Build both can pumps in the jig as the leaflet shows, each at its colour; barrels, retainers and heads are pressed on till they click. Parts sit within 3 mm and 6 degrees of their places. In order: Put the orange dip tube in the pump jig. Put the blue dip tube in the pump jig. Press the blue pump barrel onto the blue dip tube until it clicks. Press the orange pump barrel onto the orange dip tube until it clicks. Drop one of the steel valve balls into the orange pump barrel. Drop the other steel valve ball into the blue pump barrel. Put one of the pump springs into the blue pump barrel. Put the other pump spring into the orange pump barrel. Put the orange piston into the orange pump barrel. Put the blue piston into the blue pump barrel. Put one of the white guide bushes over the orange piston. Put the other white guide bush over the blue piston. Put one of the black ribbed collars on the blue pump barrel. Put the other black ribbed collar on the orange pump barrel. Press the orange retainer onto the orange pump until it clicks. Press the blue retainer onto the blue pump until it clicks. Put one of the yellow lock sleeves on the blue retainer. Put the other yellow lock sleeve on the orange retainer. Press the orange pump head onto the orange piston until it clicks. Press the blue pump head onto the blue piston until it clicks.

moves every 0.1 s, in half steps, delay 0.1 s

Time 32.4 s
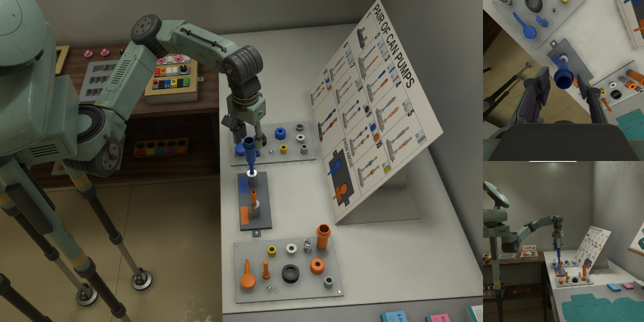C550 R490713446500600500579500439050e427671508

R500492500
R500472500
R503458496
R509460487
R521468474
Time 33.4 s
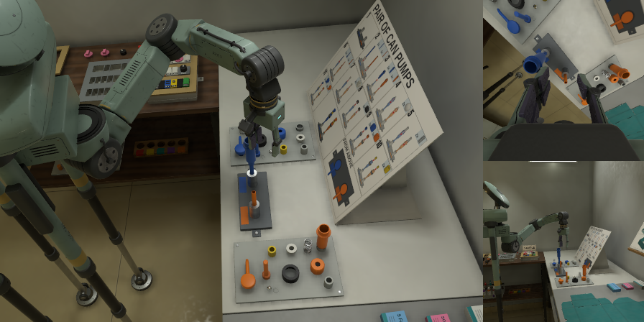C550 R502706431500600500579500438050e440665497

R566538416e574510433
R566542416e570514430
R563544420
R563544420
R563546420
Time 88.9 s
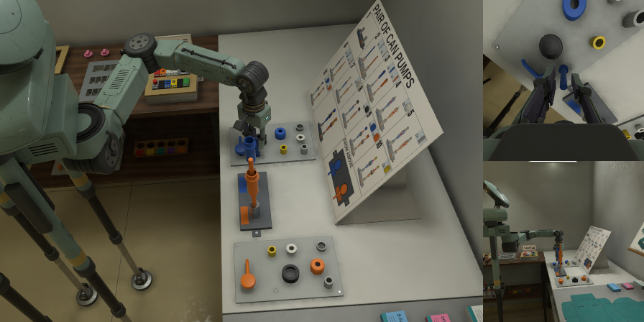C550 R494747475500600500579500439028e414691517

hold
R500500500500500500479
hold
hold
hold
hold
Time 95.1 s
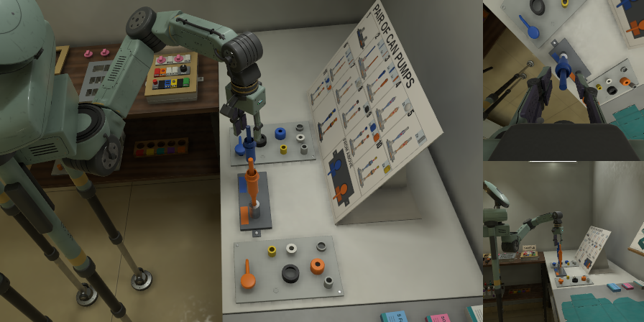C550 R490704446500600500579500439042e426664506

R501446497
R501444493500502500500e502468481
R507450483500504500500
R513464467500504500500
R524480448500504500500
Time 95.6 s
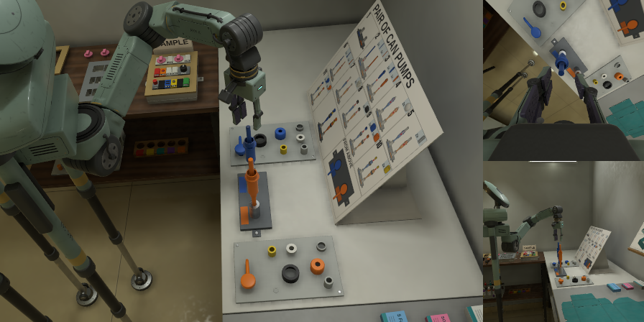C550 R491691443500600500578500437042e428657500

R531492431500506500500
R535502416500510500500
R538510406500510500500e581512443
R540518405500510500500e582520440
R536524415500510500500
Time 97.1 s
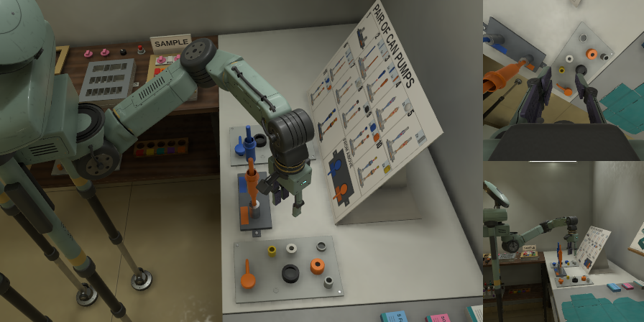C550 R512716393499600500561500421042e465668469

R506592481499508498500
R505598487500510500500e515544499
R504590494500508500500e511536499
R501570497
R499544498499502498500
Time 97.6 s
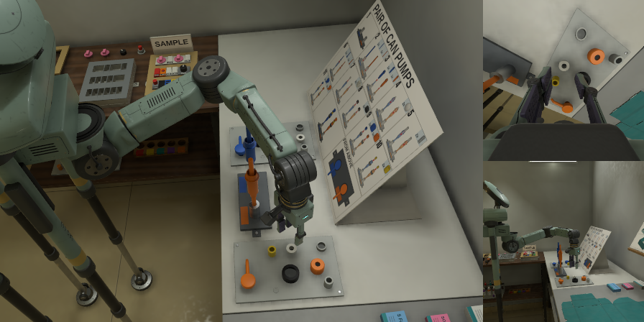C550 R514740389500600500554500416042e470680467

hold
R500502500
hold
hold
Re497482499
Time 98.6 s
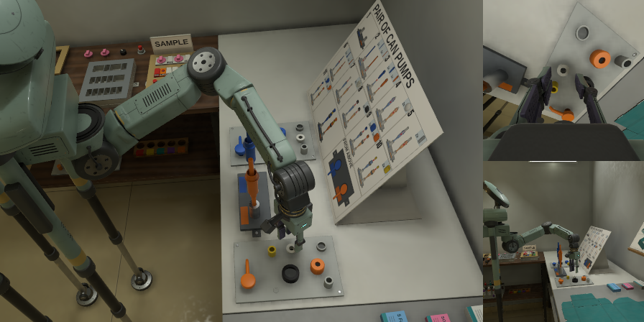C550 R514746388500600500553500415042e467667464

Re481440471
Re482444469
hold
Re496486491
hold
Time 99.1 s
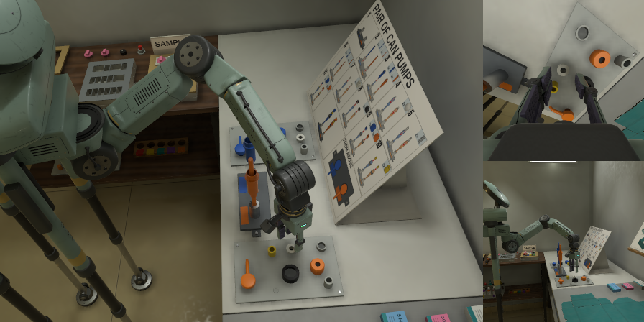C550 R514746388500600500553500415042e464656458

hold
hold
R500524500e511524508
R500546500e520546514
R501550502e521552516
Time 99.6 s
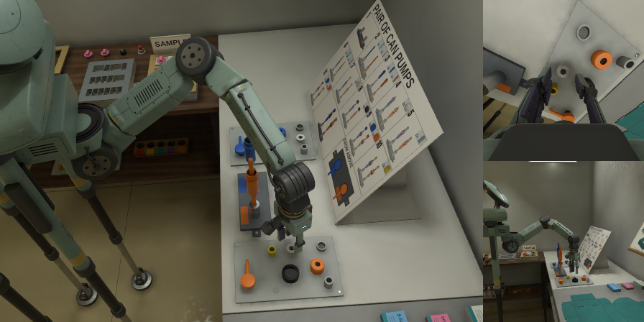C550 R514750389500600500553500415042e465658458

R501542502e519548515
R500524500e511530508
R500508500500500500500
R500500500
hold
R500500500500500500478
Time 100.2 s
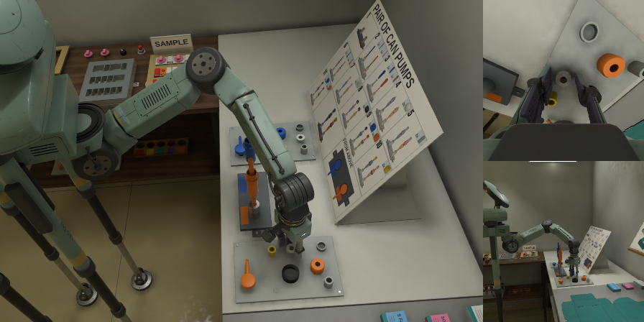C550 R514757389500600500553500415042e468667461

hold
hold
hold
hold
hold
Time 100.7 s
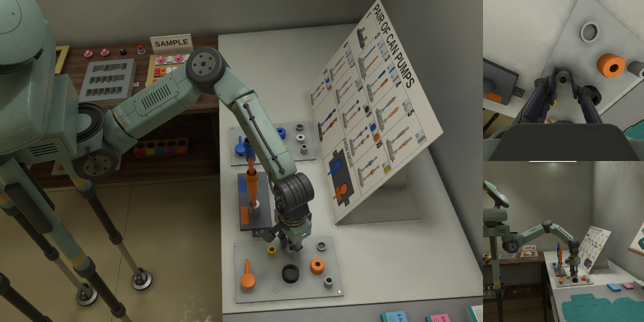C550 R514757389500600500553500415026e468667461

hold
hold
R500496500
R500476500e500510513
R498450501e500520522
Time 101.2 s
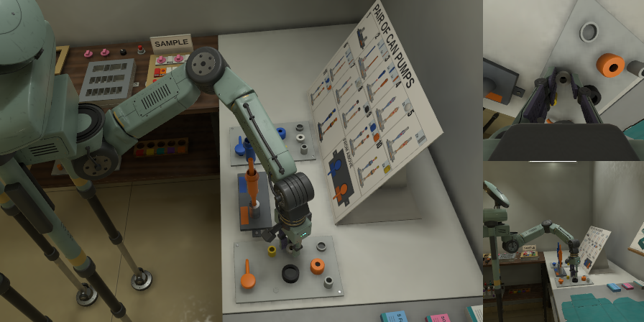C550 R514755389500600500553500415025e468668462

R495422504e497524530
R493404508e496524529
R490396516e492508524
R486400520e490496520
R479398526e486490520
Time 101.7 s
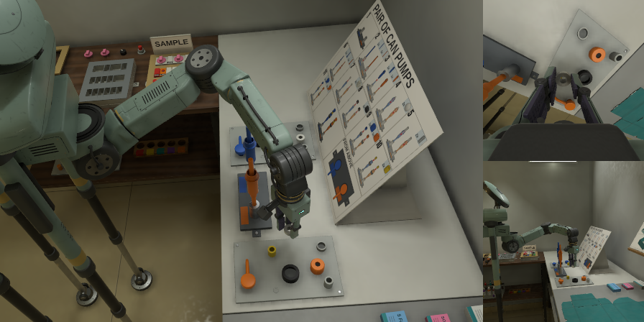C550 R513732391501600500553499415025e467672469

R475404530e479476521
R471408536e471464523
R467412541e465460528
R462414550e459462534
R458418554e455464535
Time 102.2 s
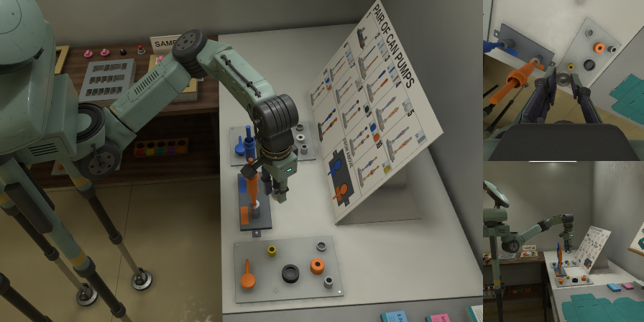C550 R505707401501600500553499415025e460665476

R454424556e453470536
R454430556e453474536
R462452550e460484533
R468476540
R479506526
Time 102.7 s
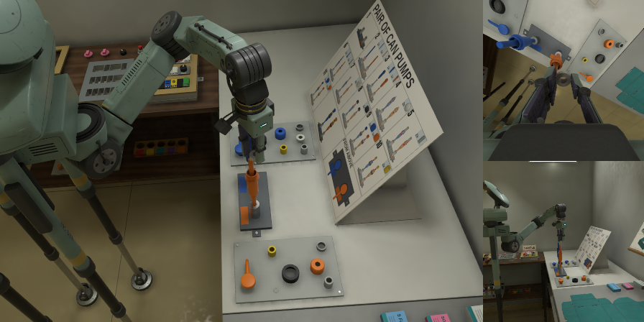C550 R492689416501600500553499415025e445657488

R489524514
R496520506
R499508503
hold
hold
hold
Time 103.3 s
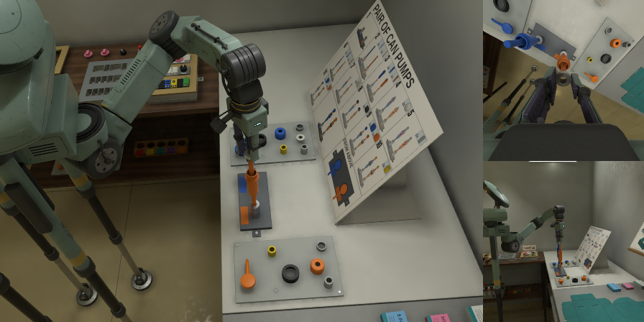C550 R491693418500600500553500415025e444659490

R499504498
R499508498
R500514500
R500518500
R500520500
R500524500
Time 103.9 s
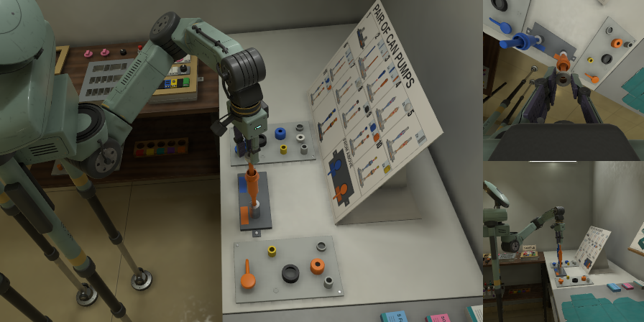C550 R491695418500600500553500415025e445661491

R500530500
R500540500e500514509
R500546500e500516509
R500530500e501512506
R500510500e499504503
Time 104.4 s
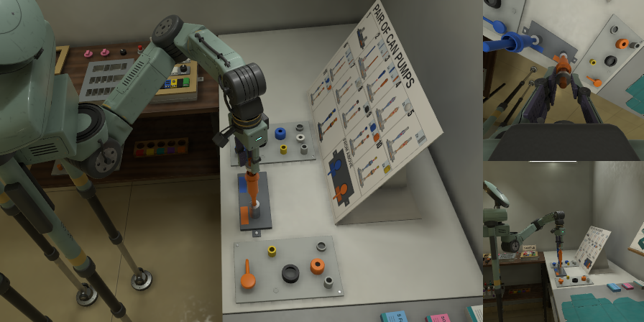C550 R491706418500600500553500415025e445665493

hold
hold
hold
R500502500
hold
R500506500
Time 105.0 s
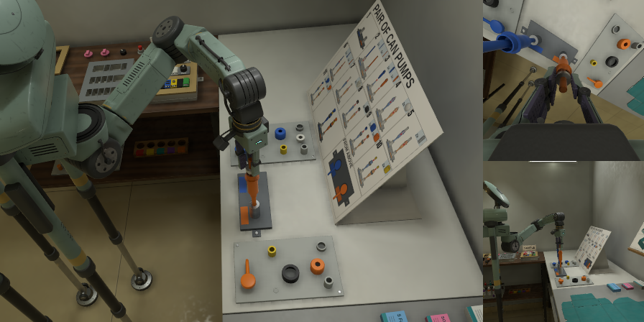C550 R491706418500600500553500415025e445665493

R500508500
R500510500
R500510500
R500508500
R501506502
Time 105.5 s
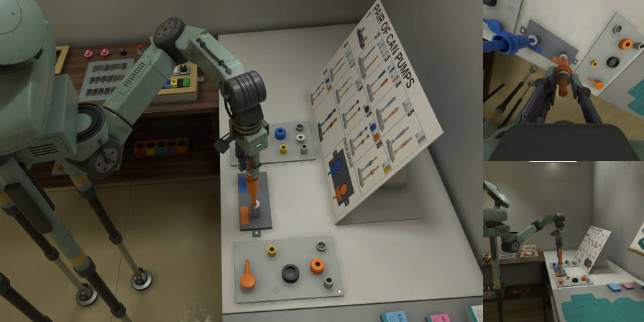C550 R491709418500600500553500415025e445666494

hold
hold
hold
R499500498500500500516
hold
R500500500
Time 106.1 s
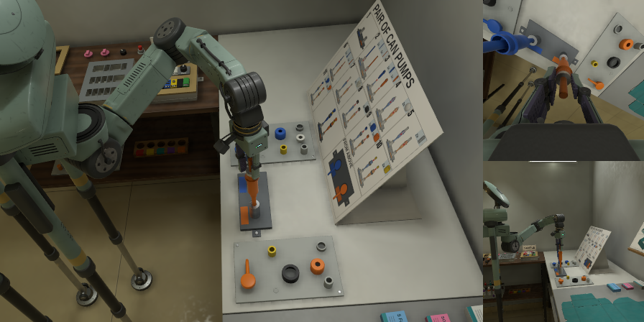C550 R491709418500600500553500415031e445667494

hold
hold
hold
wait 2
R500488500
R500466500
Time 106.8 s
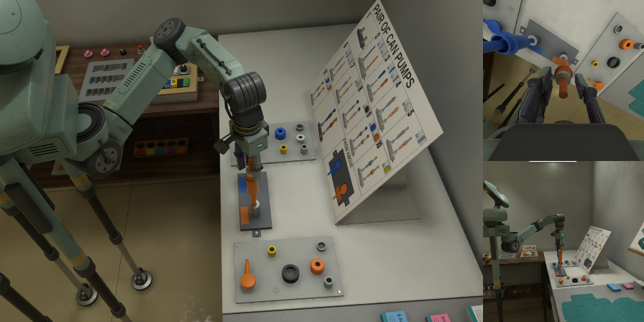C550 R491708418500600500553500415042e445666494

R500444500
R500426500
R502424504500498500500e492462484
R504438507500496500500
R508456516500494500500
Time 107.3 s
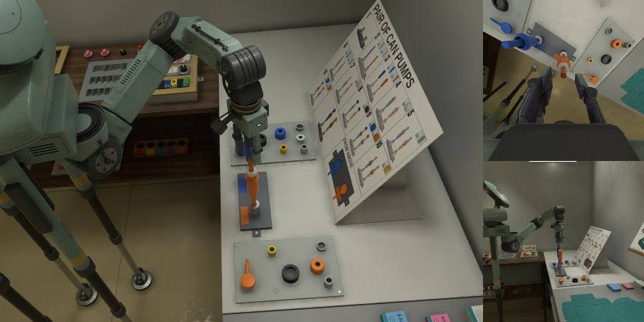C550 R491691419500600500555500416041e444658490

R515474526500494500500
R520486537500494500500
R525500546500494500500
R531514554500492500500
R533526559501490502500
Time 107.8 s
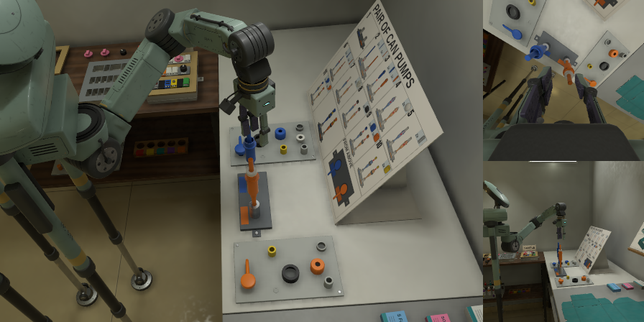C550 R497688430500600499560499420041e441660493

R537538566502488499500e486518522
R541548571502486499500
R541554575500484500500
R541558574500484500500
R540560572502484499500
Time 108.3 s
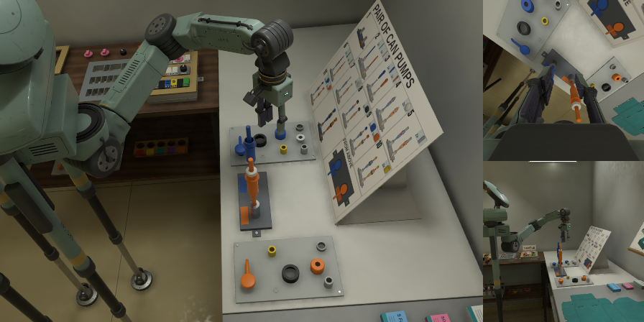C550 R507700447499600499569500428042e439666498

R541562571502484499500e492530520
R541562571501484497500e495528516
R539564570501482497500e496532515
R538566568500484500500e501534511
R537566566500484500500e504534509
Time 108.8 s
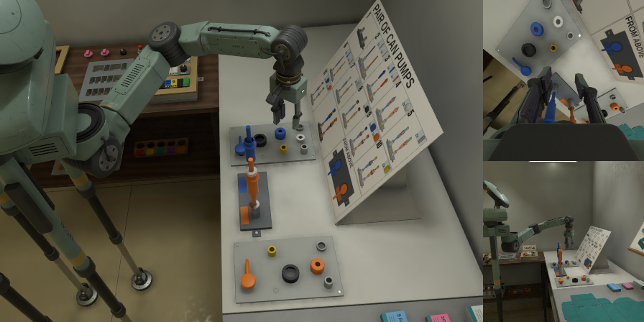C550 R518717467500600500580500440042e438675503

R538570564502484499500e505536506
R537572562501486497500e507536505
R533572558501488497500e506534504
R526566545502490499500
R520562532502492499500
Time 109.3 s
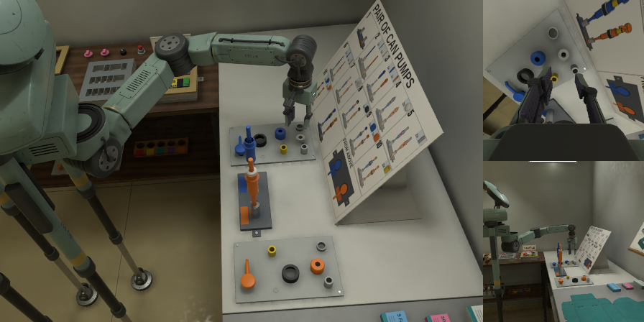C550 R528738485499600500587500451042e440687505

R512552521
R505534511499498498500
hold
hold
R502498499502500499500
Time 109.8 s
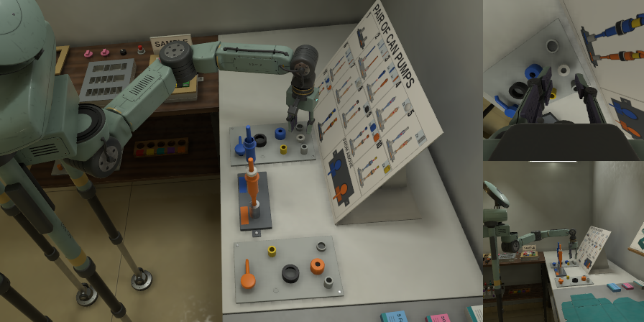C550 R529746488500600499588500453042e441692505

hold
hold
R500524500
R500546500
R500552500e500520504
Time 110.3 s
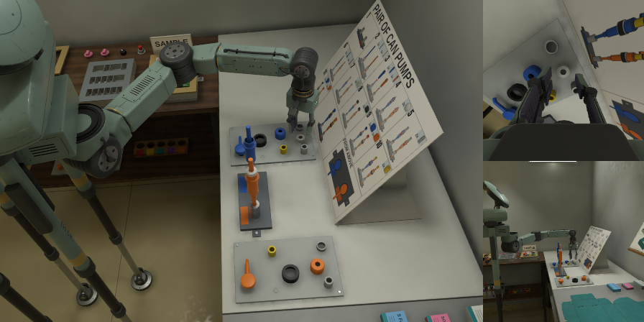C550 R530750488500600500588500453042e441693505

R500542500
R500524500
hold
hold
hold
hold
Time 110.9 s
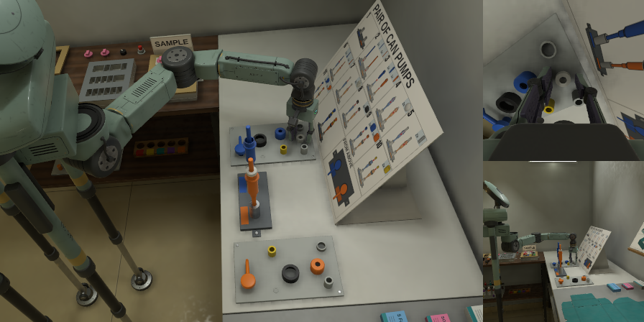C550 R530757488500600500588500453042e441697505

R500500500500500500478
hold
hold
hold
hold
hold
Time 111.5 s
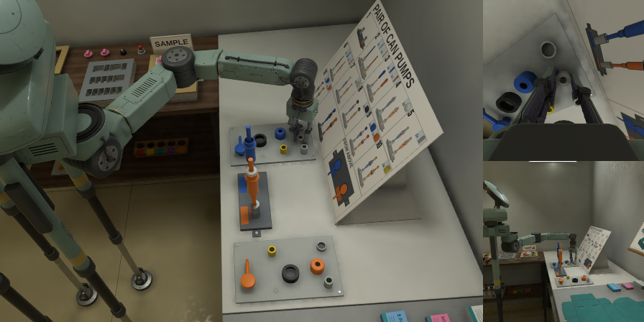C550 R530757488500600500588500453026e441697506

hold
hold
R500496500
R497478499
R493456495
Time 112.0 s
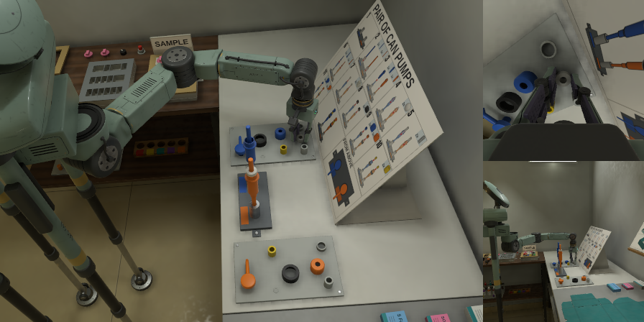C550 R530756488500600500588500453025e441696506

R485438483
R476426474e487458504
R467416465e482450504
R460412459e478450504
R457418457
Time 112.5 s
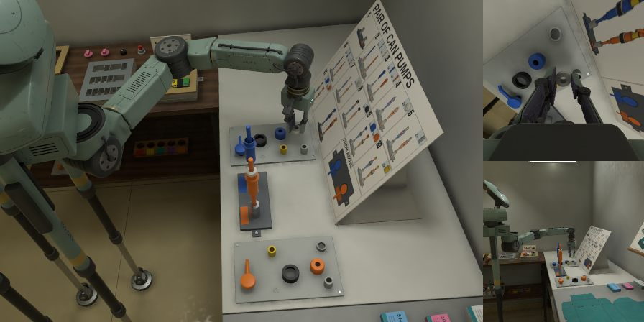C550 R525739482501600500588499453025e437687507

R455418453
R454420451
R453420450e485456496
R453424450e486454494
R449424447e485456492
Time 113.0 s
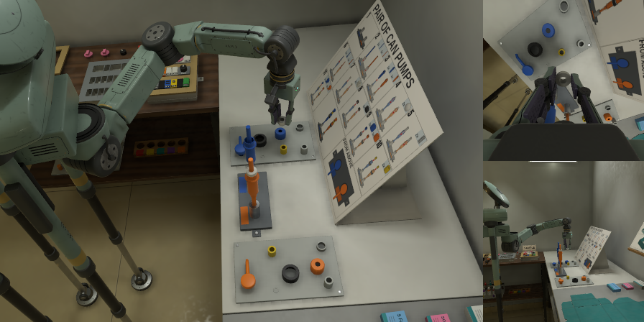C550 R511715468501600501588500453025e431673506

R449426447e487460491
R451426446e489460487
R449430445e489460487
R449438447e489462487
R455456453
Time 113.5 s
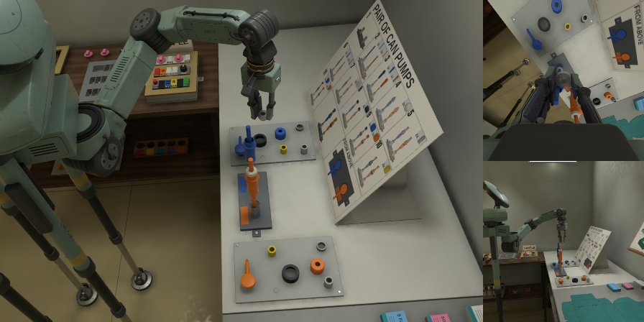C550 R498696455501600501588499453025e428664504

R464476462
R476498474
R488516486
R495516494
R499506498
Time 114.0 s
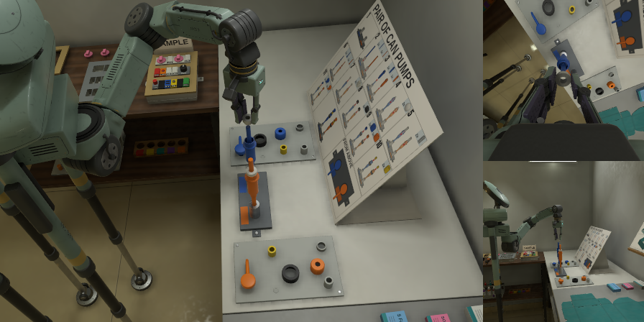C550 R490692446500600500588500453025e426661503

hold
hold
R500502500
R500504500
R500508500
R500514500
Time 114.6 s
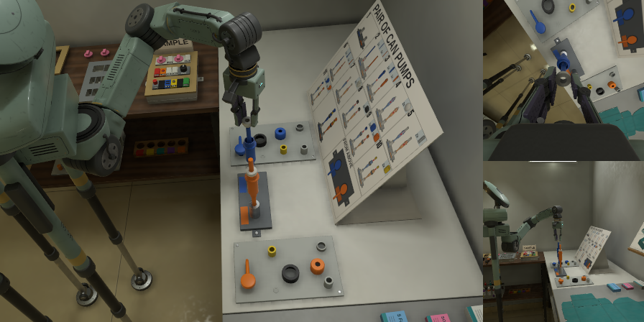C550 R490693446500600500588500453025e426661503

R500516500
R500518500
R501526502
R501532502
R500542500e497514508
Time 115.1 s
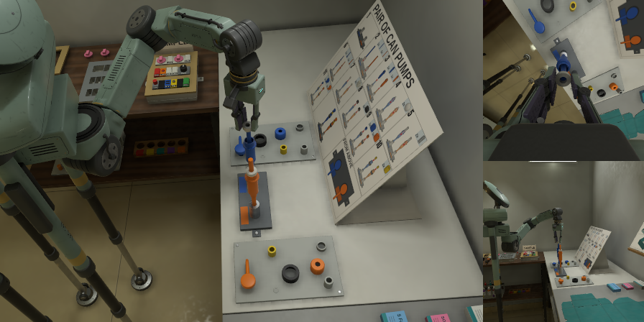C550 R490698446500600500588500453025e426663505

R500544500e497514508
R500528500
R500510500
hold
hold
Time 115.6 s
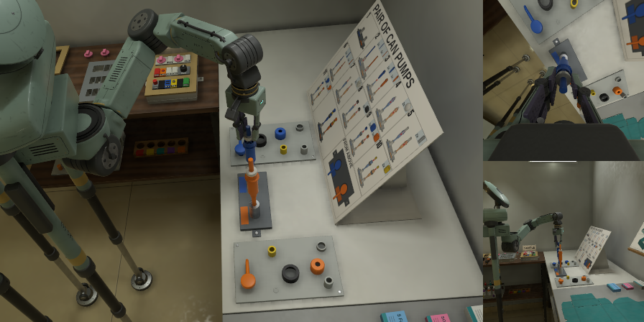C550 R490706446500600500588500453025e426666506

hold
R500500500
R500504500
R500508500
R500510500
R500510500
R500508500
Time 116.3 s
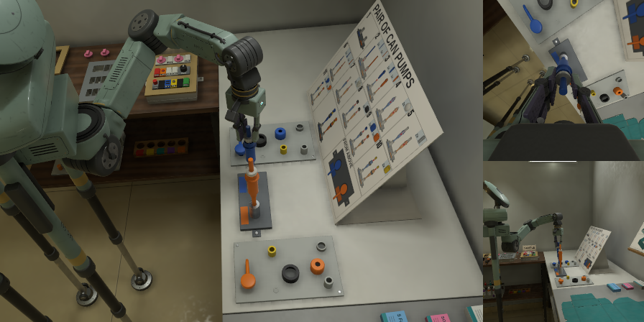C550 R490708446500600500588500453025e426667506

R500508500
hold
hold
R500500500
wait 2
R500500500500500500534
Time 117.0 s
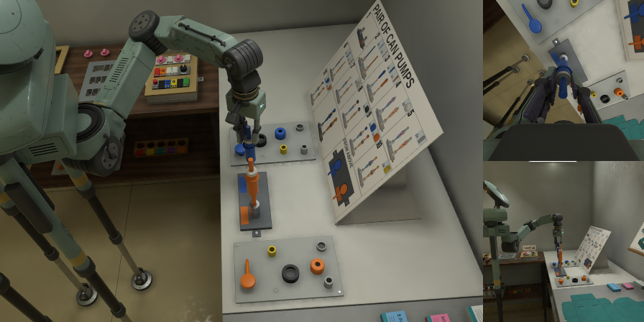C550 R490709446500600500588500453025e426668507

hold
hold
hold
hold
hold
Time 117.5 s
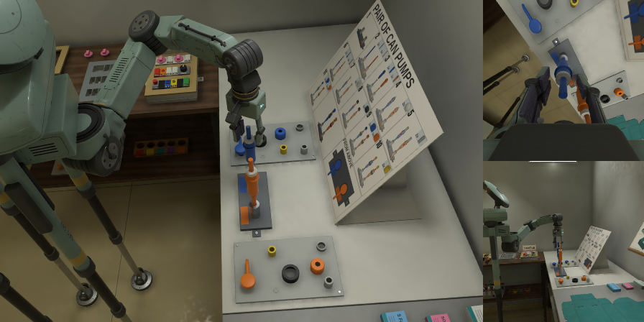C550 R490709446500600500588500453052e426668507

hold
hold
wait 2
R500488500
R500464500
R500444500
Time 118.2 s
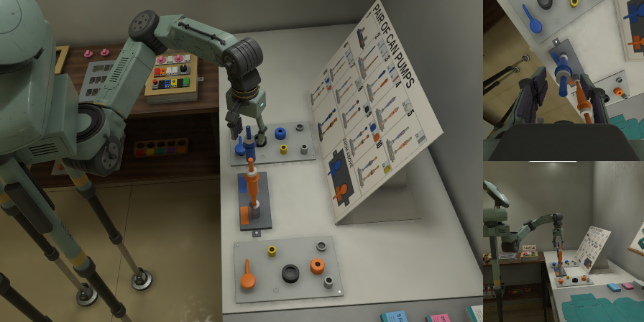C550 R490706446500600500588500453059e426667506

R500432500
R502446508e497474488
R504480522500504500500e491492500
R508518543500508500500e486518516
R510550562500510500500
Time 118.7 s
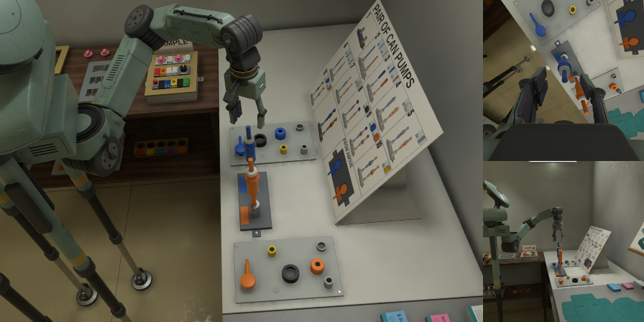C550 R490696449500600500587500451059e425662505

R510570571500514500500
R512576570500516500500e475550530
R511578568500518500500e464524522
R510582571500518500500e465524519
R510584571502518499500e473540522
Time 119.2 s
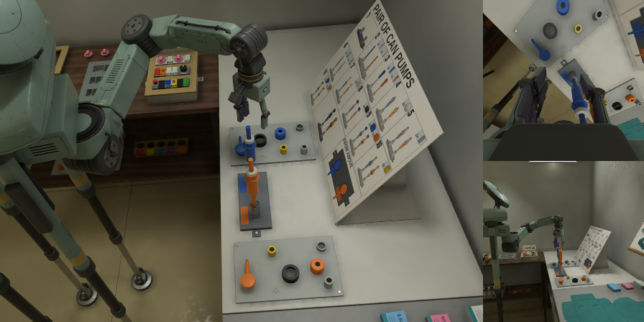C550 R493716468500600499579500439059e418674512

R510584566502518499500e481552520
R510584562500516500500e484552517
R508586558500514500500e485550514
R508578547502512499500e487544511
R505564529502508499500e493534508
